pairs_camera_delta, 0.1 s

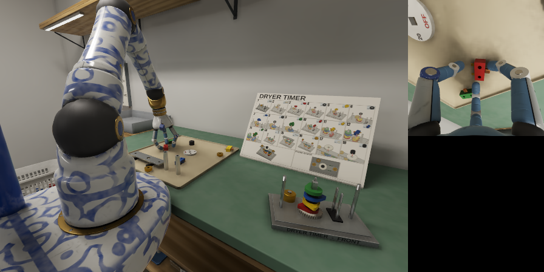R -177 40 891, 13 92 37, -95 0 32, 49, tips 0 -33 147, 28 16 146, -28 16 146. Base. Camera 320, 0 -96 -29

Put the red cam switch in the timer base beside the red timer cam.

position x=+0 y=+2 z=+0 rotation rx=+0.1 ry=+0.0 rz=+0.0 grip=+1 thumb thumb_x=+0 thumb_y=+0 thumb_z=+0 index index_x=+0 index_y=+0 index_z=+0 middle middle_x=+0 middle_y=+0 middle_z=+0 | base forward=+0 left=+0 turn_left=+0.0
